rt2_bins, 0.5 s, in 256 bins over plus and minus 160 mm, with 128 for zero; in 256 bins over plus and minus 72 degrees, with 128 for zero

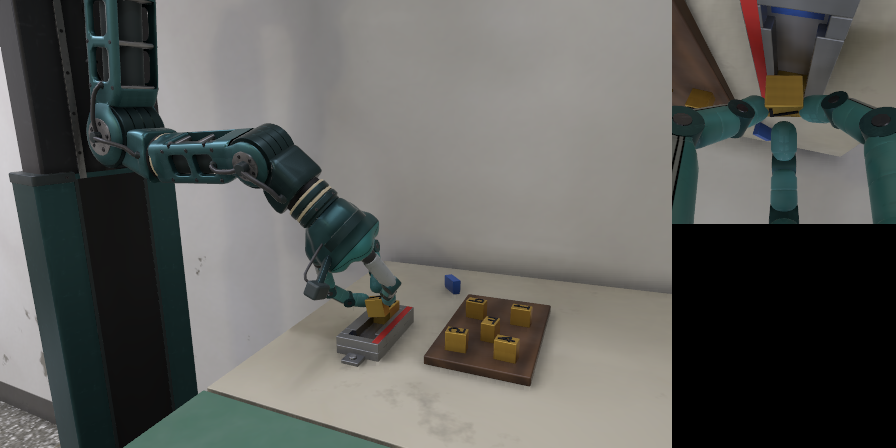R 360 150 886, 4 58 -81, -97 21 9, 15, tips 0 -21 152, 19 11 152, -4 3 145. Camera 745 -367 1129, -64 73 -22, 76 65 -4

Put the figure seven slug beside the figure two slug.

0 127 131 123 128 128 129 253 128 128 128 128 128 128 128 128 128
